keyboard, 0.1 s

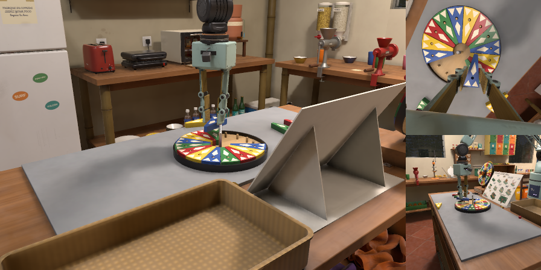R 33 320 1069, -1 100 0, -89 -1 46, 39. Base. Camera 431, 0 34 94, 100 1 0

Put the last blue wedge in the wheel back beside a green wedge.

> d10 f1 w3 q3 x11
